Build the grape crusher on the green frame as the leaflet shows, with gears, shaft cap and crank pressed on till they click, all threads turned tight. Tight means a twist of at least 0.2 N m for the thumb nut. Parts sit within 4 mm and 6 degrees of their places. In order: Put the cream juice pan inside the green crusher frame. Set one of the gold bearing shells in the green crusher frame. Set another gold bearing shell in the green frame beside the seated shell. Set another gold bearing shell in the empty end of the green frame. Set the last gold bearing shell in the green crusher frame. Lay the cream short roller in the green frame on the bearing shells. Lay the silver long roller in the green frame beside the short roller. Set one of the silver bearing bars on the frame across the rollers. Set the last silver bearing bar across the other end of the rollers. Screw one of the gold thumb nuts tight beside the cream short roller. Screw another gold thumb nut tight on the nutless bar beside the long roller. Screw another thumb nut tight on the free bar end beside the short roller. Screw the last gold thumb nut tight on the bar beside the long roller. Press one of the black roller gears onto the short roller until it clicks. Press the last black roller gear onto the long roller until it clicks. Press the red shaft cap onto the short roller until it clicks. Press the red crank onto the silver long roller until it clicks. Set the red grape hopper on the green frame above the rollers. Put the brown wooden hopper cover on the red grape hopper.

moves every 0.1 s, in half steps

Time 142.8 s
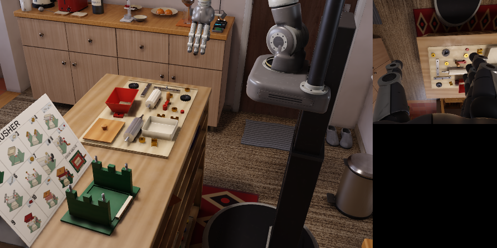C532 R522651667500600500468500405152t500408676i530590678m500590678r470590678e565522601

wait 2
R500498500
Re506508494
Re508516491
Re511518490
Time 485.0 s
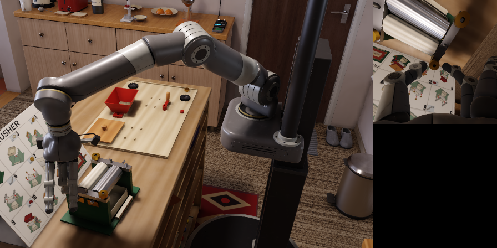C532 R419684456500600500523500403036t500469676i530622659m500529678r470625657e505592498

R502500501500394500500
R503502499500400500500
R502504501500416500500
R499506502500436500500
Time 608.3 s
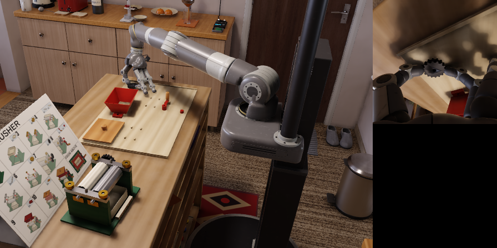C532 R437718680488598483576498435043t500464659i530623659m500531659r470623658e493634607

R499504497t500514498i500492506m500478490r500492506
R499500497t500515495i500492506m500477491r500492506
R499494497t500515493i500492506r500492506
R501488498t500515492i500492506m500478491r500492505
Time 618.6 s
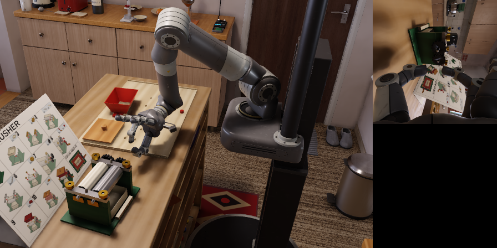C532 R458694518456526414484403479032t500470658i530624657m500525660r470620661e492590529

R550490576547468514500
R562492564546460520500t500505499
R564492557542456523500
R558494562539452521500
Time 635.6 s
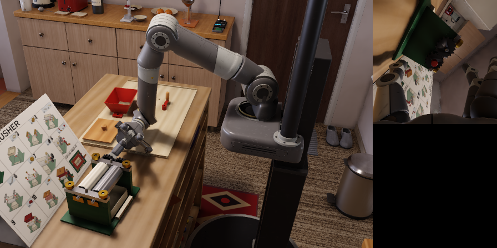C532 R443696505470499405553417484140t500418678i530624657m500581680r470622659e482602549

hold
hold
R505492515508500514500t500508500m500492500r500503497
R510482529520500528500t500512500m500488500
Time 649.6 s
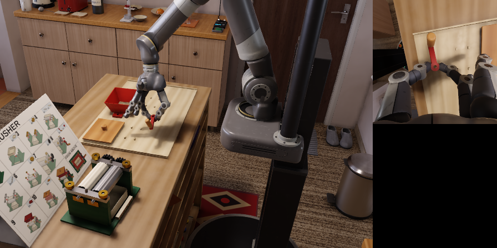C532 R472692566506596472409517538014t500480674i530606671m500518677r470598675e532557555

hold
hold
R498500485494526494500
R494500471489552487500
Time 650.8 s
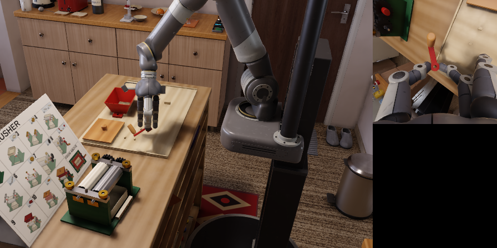C532 R468692547501586449498551586014t500480674i530606671m500518677r470598675e526559551

R491502464485554470500
R491502464483554469500
R491502464483552469500
R489502463483550466500
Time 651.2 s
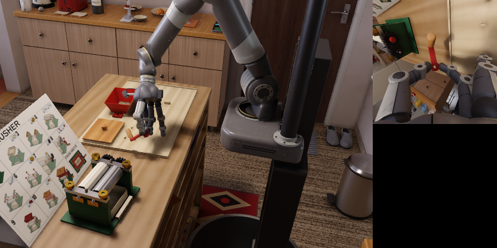C532 R466693539498579439544555571014t500480674i530606671m500518677r470598675e522561550

R487502462484550465500
R488504461484548465500
R489502459482548464500
R488502458481546461500
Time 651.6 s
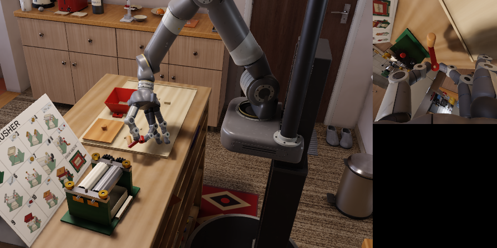C532 R464693531496573432577546544014t500480674i530606671m500518677r470598675e517564547

R486504457482544459500
R484504456481544458500
R485504454481544458500
R485504454482542457500
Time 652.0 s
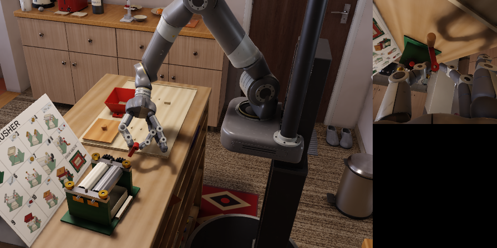C532 R460694519493563423599516505014t500480674i530606671m500518677r470598675e512568543

R484504449480540456500
R482504448481536458500
R486502457485528466500
R491502469489520475500
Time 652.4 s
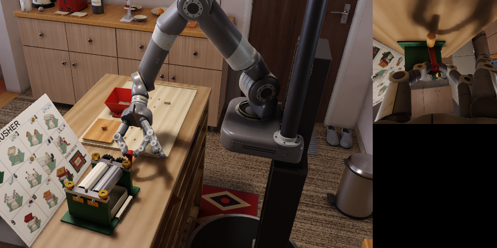C532 R457695508491556418597485480014t500480674i530606671m500518677r470598676e507572538

R496500484494510487500
hold
R500500500
hold
R498500499
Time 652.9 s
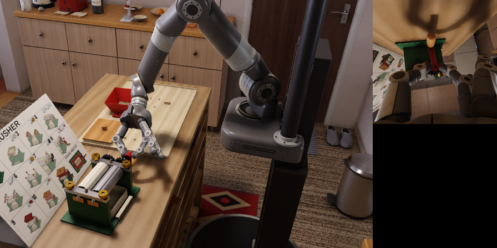C532 R456695507491555417596481477014t500480674i530606671m500518677r470598675e506573537

R494500490494500494500
R489502479489498491500
R487502478492498493500t500522491i500501499m500461478
R492502482
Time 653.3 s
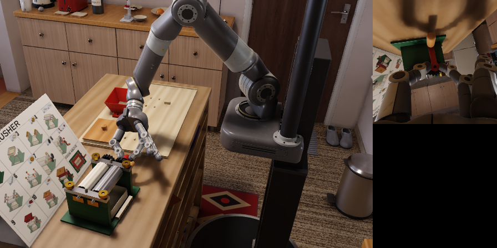C532 R454695503495551414595475479014t500480674i530605672m500517677r470598676e503576537

R498498487
R499498495
hold
hold
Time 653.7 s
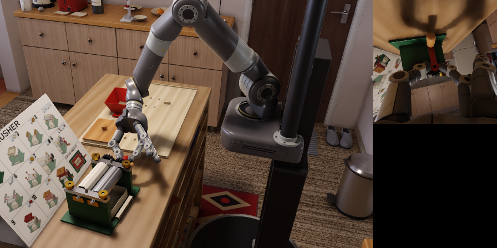C532 R454695502495551414595475479014t500480675i530603674m500517677r470598676e503576536

R498500492
R494500483e500504484
R493500480
R496500484
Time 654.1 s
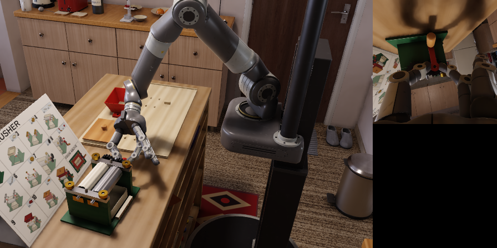C532 R453695498495551414595475479014t500480675i530603674m500517677r470598676e503576534

R496500486
R495500485
hold
hold
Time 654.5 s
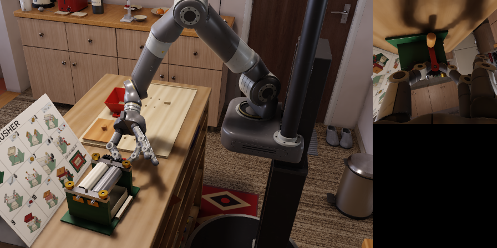C532 R453695498494551414594475479014t500481674i530603674m500518677r470598675e504576533

R499500495
R502500504
R506500510
R505500515
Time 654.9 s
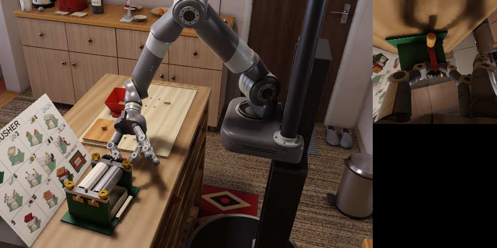C532 R453695499494551414595475479014t500480675i530603674m500517677r470598675e504576534

R505500512
R502500508
hold
R501500510
Rt500517493i500504497m500470485
Rt500506498i500502499m500489496
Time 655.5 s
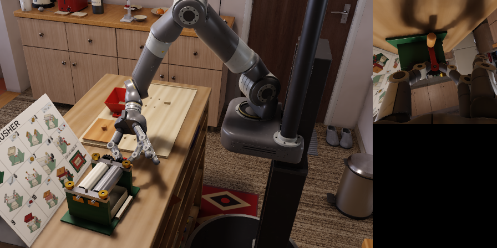C532 R453695499495551414595475479015t500480675i530602674m500518678r470598676e503576534

R502500508t500499500i500501500m500501500
Rt500498500m500502500
Rt500497500m500502500
Rt500496500i500499500m500503499
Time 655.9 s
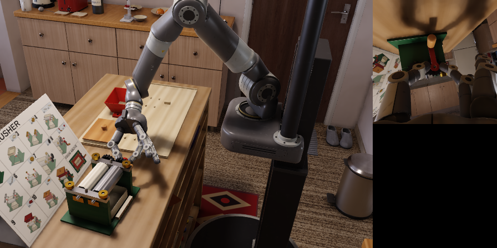C532 R454695500495551414595475479021t500477675i530602674m500521678r470598675e503576535

Rt500494500i500511493m500506499r500513492
Ri500514491m500505500r500516490
Ri500513491r500516490
Ri500508494r500515489
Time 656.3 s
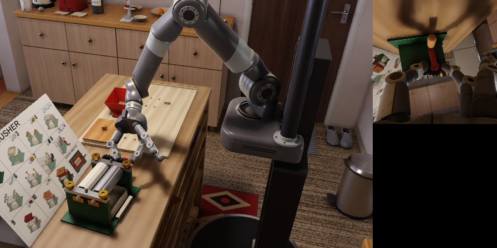C532 R454695500495551414595475479031t500472675i530614666m500526678r470615665e503576535

Rr500511491
Rt500499501i500505496
Ri500505495r500504496
Ri500505495
Ri500505496
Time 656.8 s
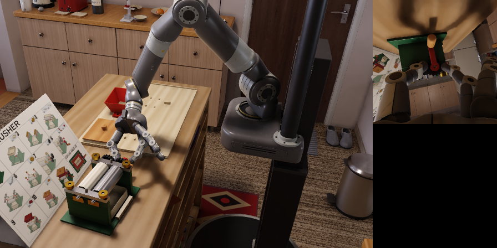C532 R454695500495551414595475479032t500471676i530619662m500526678r470623658e503576535

R500498504i500503497
R502490520i500503497
R503478539i500505496
R503466558504500500500i500503497
